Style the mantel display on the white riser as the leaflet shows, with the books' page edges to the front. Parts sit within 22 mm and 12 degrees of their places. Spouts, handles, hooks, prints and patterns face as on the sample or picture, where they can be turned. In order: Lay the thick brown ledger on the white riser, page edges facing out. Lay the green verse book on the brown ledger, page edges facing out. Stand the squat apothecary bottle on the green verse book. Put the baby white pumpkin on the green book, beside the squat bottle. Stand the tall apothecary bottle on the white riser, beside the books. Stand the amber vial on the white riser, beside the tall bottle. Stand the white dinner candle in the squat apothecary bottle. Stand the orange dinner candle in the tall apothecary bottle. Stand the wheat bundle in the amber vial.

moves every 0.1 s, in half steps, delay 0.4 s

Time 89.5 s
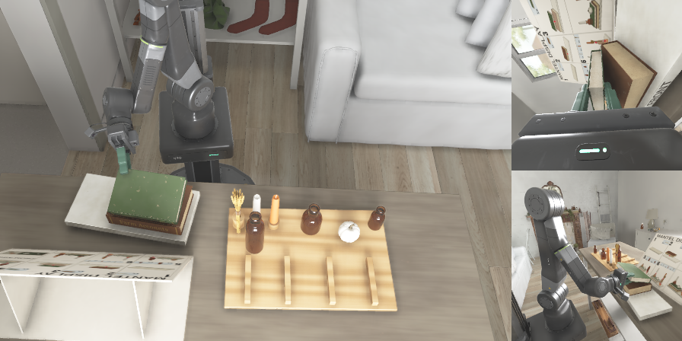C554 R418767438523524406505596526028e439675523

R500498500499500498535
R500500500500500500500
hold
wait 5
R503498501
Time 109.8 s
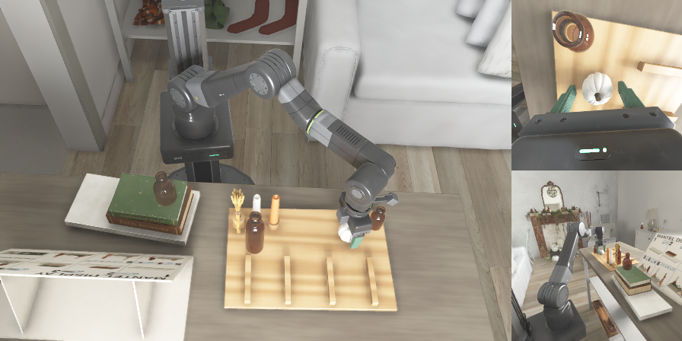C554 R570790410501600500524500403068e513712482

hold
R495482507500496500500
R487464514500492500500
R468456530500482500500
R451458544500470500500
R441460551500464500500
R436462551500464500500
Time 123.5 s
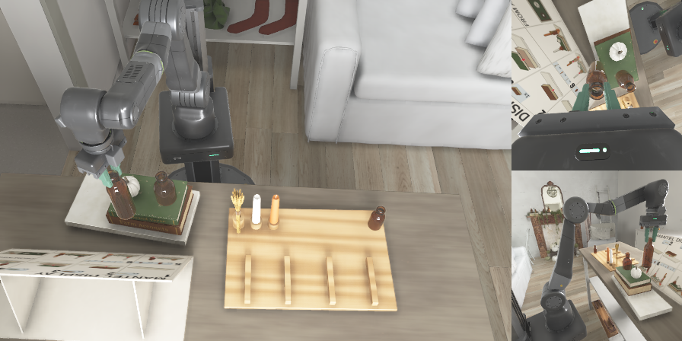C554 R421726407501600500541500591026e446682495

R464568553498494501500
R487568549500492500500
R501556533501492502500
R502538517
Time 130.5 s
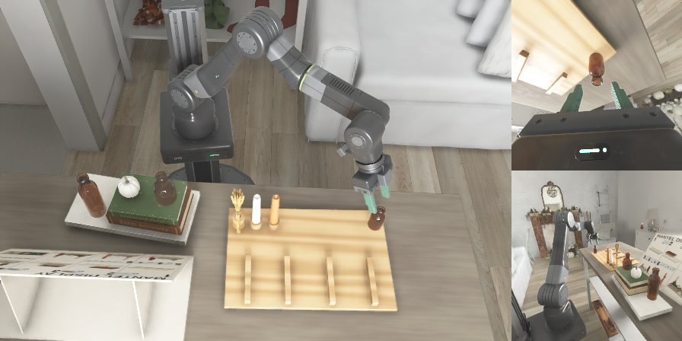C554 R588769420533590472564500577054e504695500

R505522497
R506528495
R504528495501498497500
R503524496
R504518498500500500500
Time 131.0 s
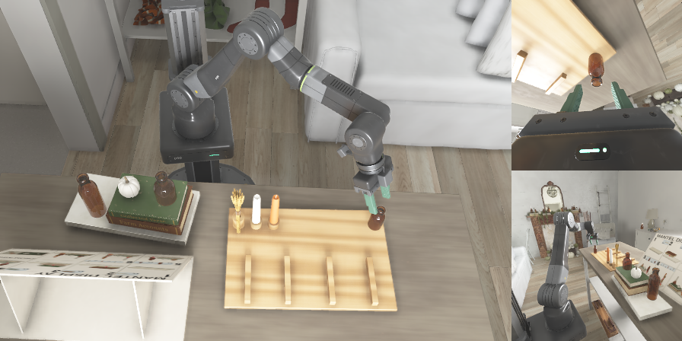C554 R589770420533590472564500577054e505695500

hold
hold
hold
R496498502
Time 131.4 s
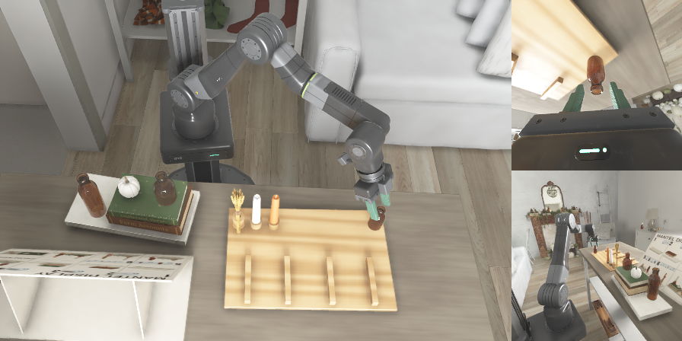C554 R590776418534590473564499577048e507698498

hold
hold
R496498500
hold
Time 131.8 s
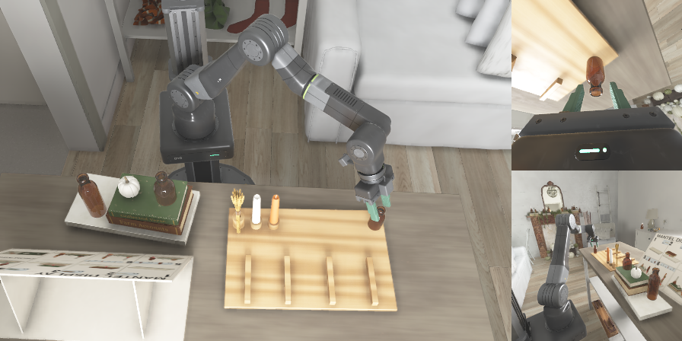C554 R591777418534590473564500577048e508698497

hold
hold
R496498502500500500465
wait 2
R499496503
hold
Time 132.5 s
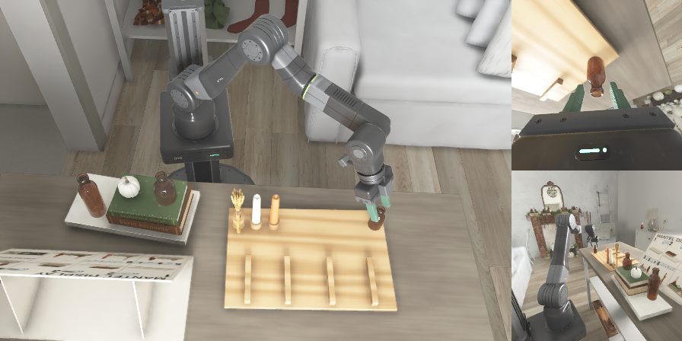C554 R591777418534590473564500577048e508698497

hold
R496498502
hold
hold
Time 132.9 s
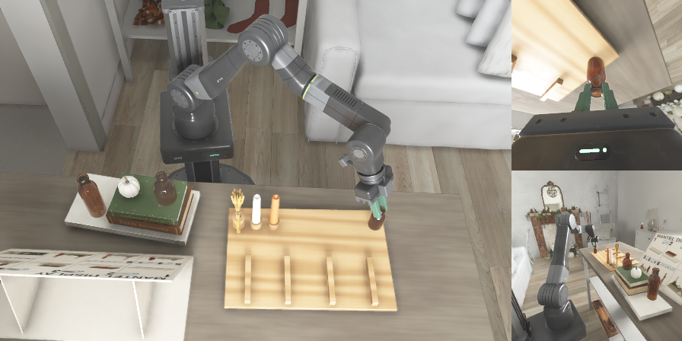C554 R591777418533590473564500577021e508698497

hold
R492476502499502498500
R481454503499506498500
R456436507500514500500
R432426508500522500500
R417422510500528500500
R413424510500528500500
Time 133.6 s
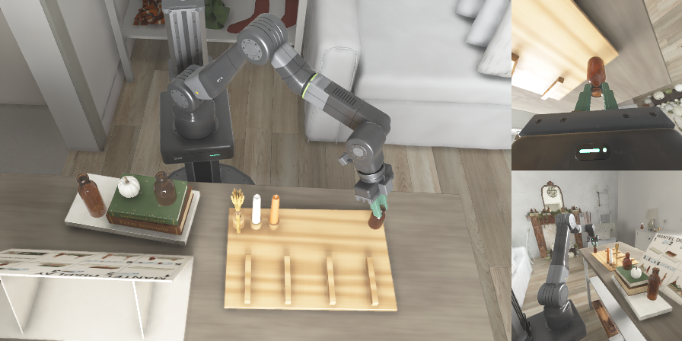C554 R590774418534590472565500576021e507698498

R409428511500528500500
R404432512500530500500
R402436511501530502500
R400440512501528502500
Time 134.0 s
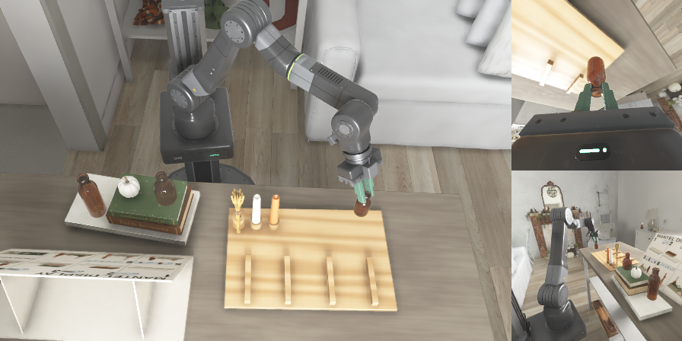C554 R575759420528590467577499564021e497689504

R398444513500528500500
R394448513500530500500
R394452513500530500500
R392456514501528502500
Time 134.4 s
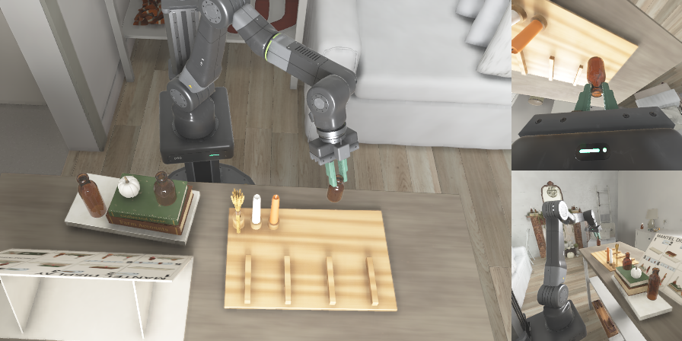C554 R555745422520590462589499546021e483681511

R390458514501528502500
R389462513500528500500
R388466514498530501500
R388470514499530503500
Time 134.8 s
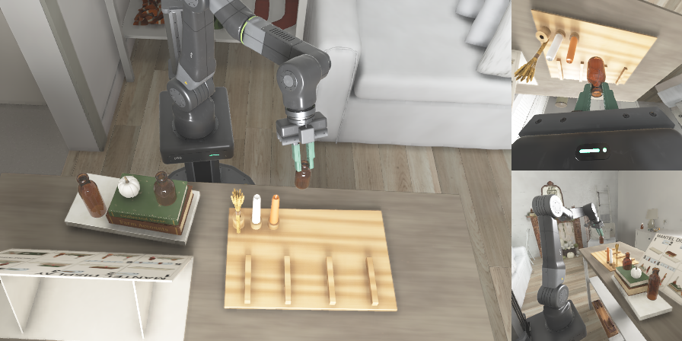C554 R535735424513590458596499528021e470676520

R388474514501528502500
R386476515500528500500
R386480515500530500500
R386484515501530502500
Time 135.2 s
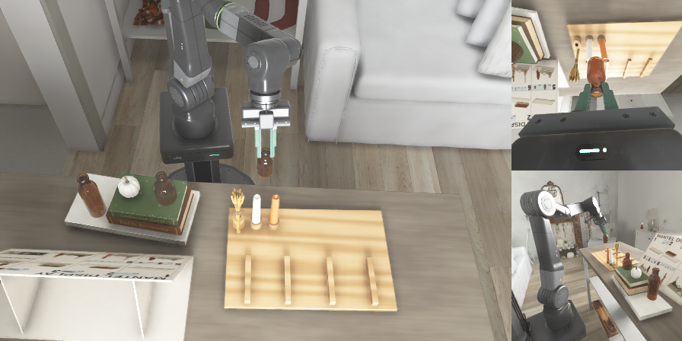C554 R508726427502590456600499504021e458674529

R385490513501528502500
R386494515500528500500
R384498515500530500500
R384500515501530502500
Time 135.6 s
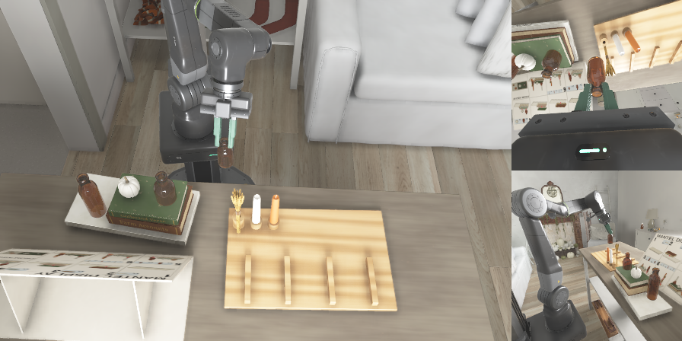C554 R483721430493590457598499482021e450673538

R386506515501528502500
R388512514499528503500
R388516514499530503500
R388522514500530500500
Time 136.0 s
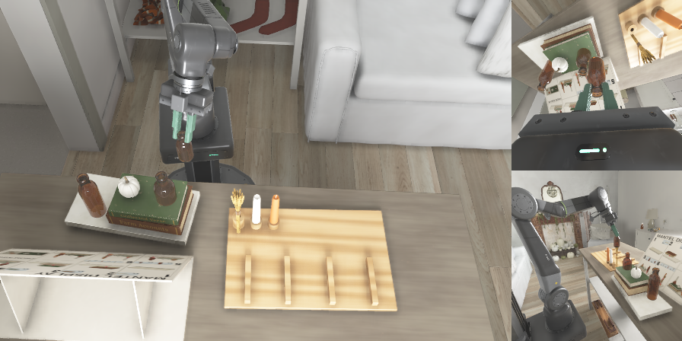C554 R461720433485590459593499464021e447674545

R388530514500528500500
R392536514501528502500
R396544513501528502500
R398554513501530502500
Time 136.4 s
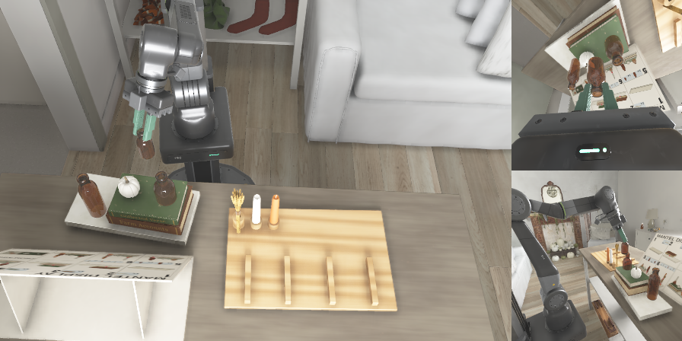C554 R433723436475590464581499442021e449674549

R404564512501530502500
R415574510500528500500
R429586510500528500500
R441596508499528503500
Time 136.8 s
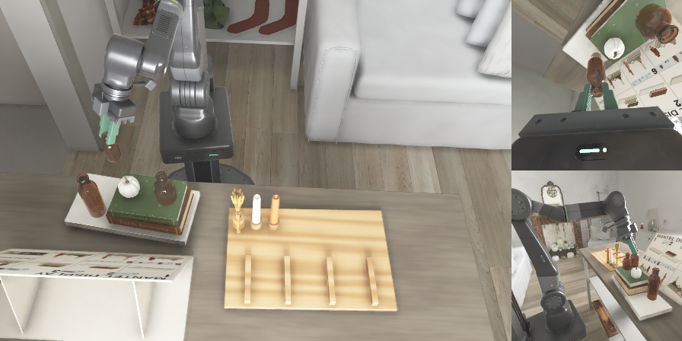C554 R410732439468590470567499426021e452674546

R458600506499528503500
R475594504500524500500
R490574503500516500500
R498548501500508500500
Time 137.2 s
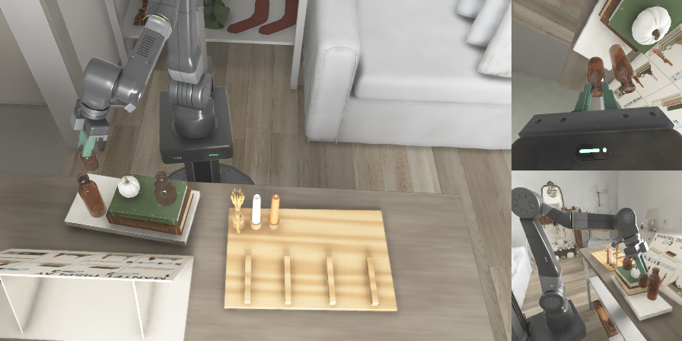C554 R392749442463590478549499413021e451673537

R501524502
hold
hold
hold
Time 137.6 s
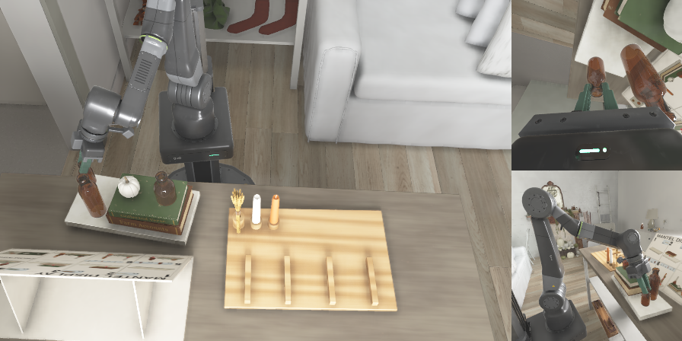C554 R387767443459590484535500406021e448674527

hold
hold
R504498500
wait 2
R502500499
hold
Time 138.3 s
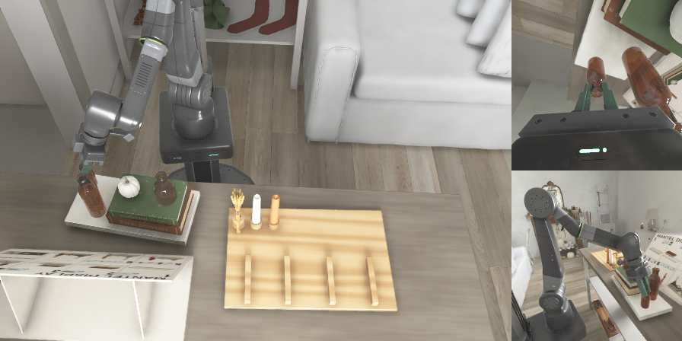C554 R387769443459590484535500406021e448674525

hold
R503508501
R504518503501500502500
R505520502
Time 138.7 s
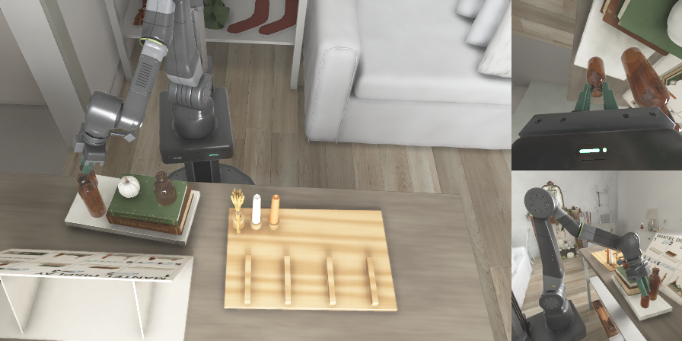C554 R388769443459590484535500406021e448674525

R504514500
R503508501502500499500
hold
hold
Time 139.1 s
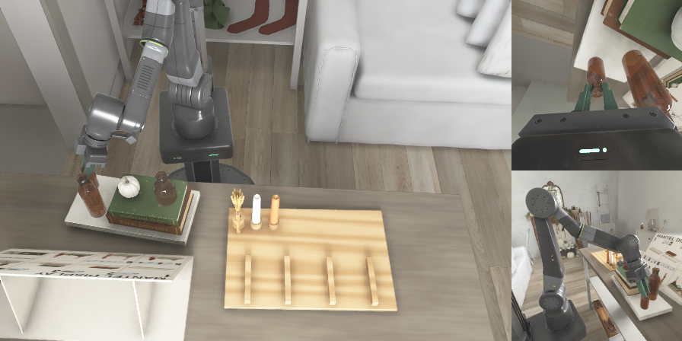C554 R388772443459590485535500406021e447674524

hold
R501504502500500500527
R501500502
hold
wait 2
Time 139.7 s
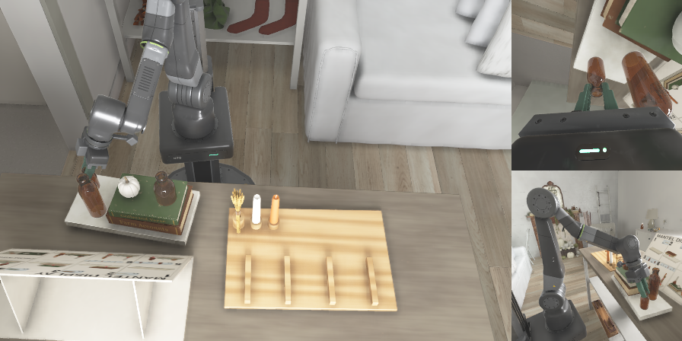C554 R388772442458590485535501406021e447674523

R503496501
R511480503
R523460509
R548448513500502500500
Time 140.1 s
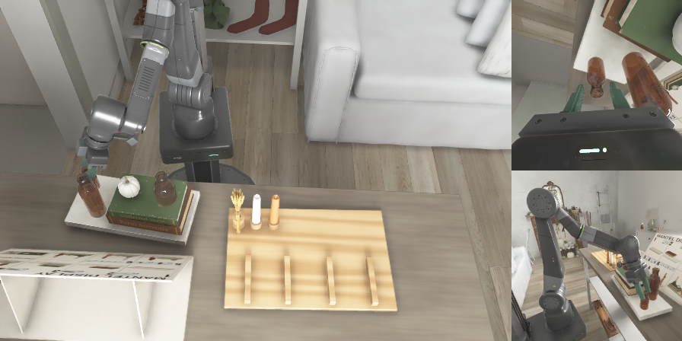C554 R388772442458590485535501406048e447674523

R574444516500504500500
R592452515500506500500
R600462511500506500500
R607470505501506497500
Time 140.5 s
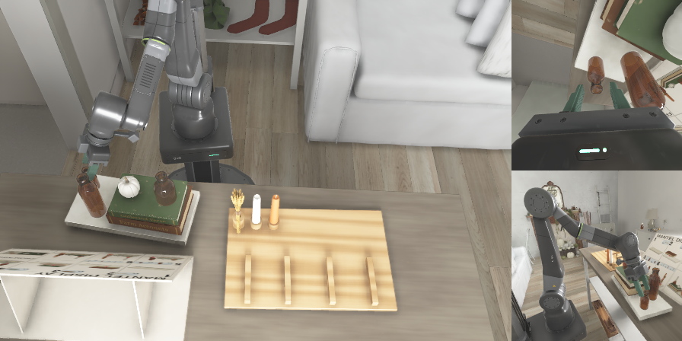C554 R391768443458590485535501406048e449674527

R609474502501506497500
R610476499500506500500
R610480494500506500500
R611482492499508498500
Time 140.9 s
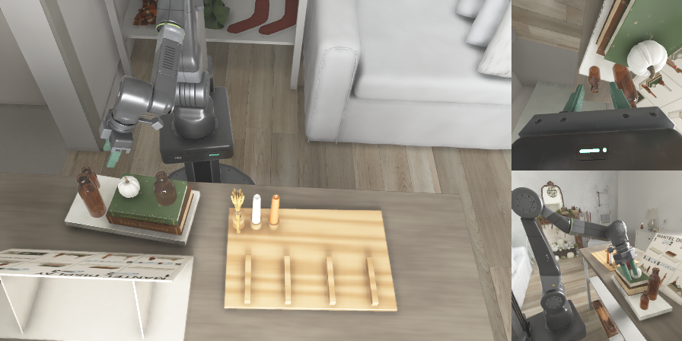C554 R409757446457589486532501405048e451673538

R612486489501508497500
R612488485501506497500
R611490483499506498500
R611490480500506500500
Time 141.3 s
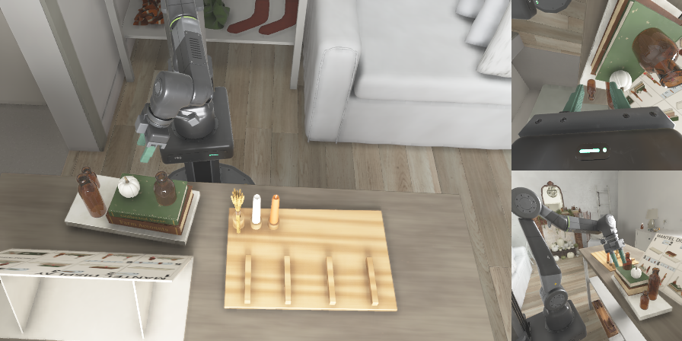C554 R433752446457589488527500404048e450673540

R611492478502506499500
R610496474501506497500
R610498472499506498500
R609500470499506498500
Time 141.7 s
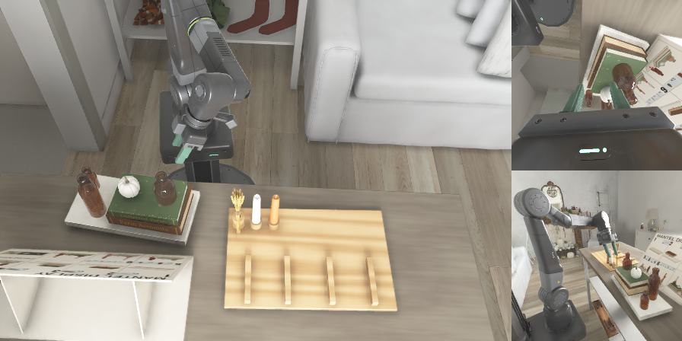C554 R457749443457590490522500402048e453673533

R607502467499506498500
R601506461500506500500
R596508454500506500500
R585514447499506498500
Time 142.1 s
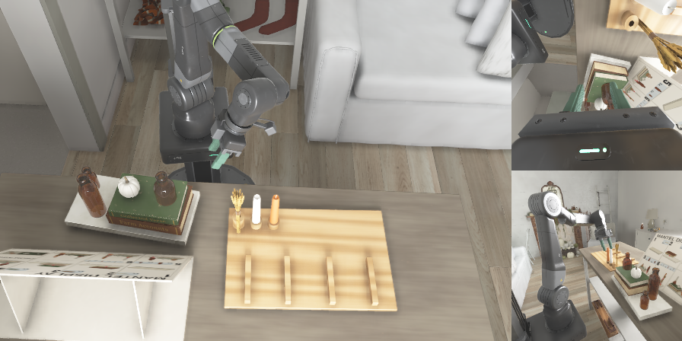C554 R481747438457590492518500402048e463675521

R570516443499506498500
R539516450
R515514463500502500500
R500506482
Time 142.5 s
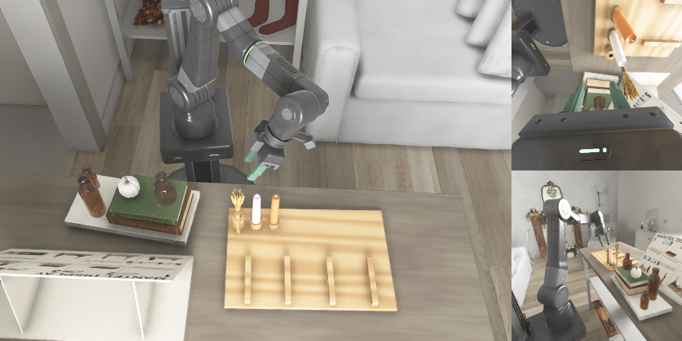C554 R501748431456590494514500401048e478681508

R498500496
hold
hold
hold
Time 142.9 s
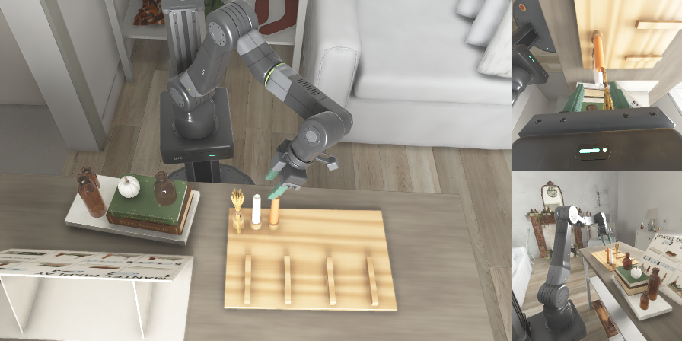C554 R514752419456590496510500400048e489688497

hold
R495498503
R493498504
hold
hold
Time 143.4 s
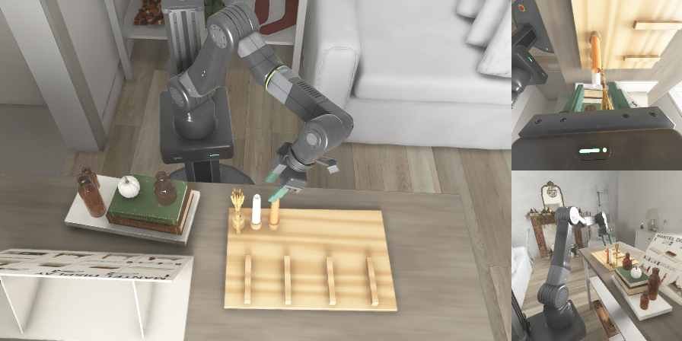C554 R515752418456590496510500400048e489689496

hold
R490512503500502500496
R483530502
R475546500
R470556500499500498500
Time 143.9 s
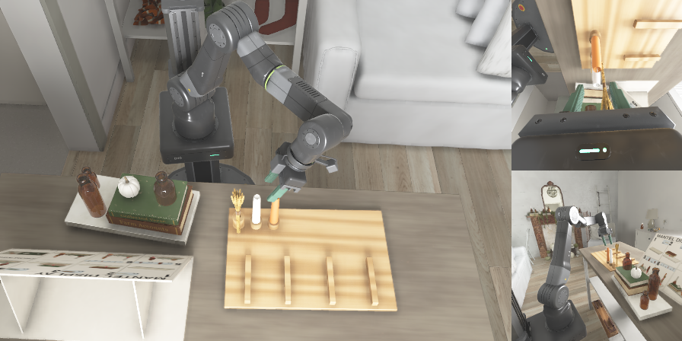C554 R514752418456590496510500400048e489688497

R471552501
R476542501
R483532502
R488524502
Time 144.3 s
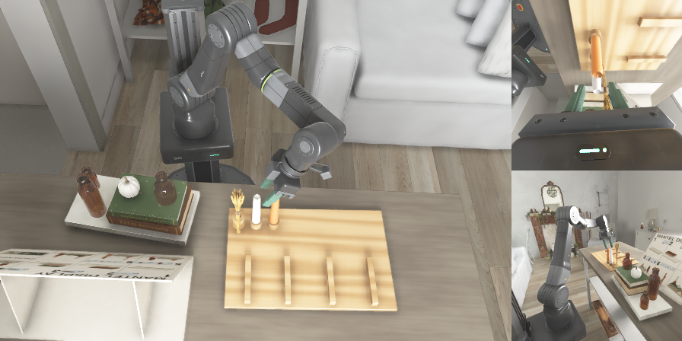C554 R511760418456590496509500400044e488688496

R492510502
R495502503
hold
hold
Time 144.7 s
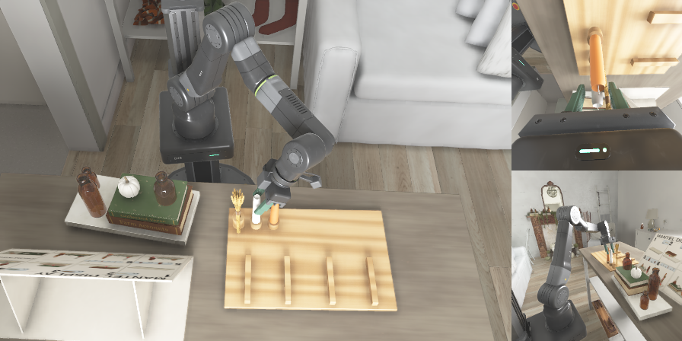C554 R507768418457590496509500400044e487688495

R498498501500500500466
hold
hold
hold
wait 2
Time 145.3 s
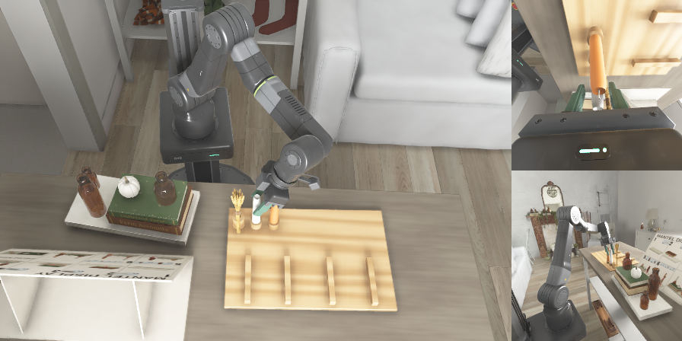C554 R506770418457590496509500400044e487688495

hold
hold
R497482504
R497466506
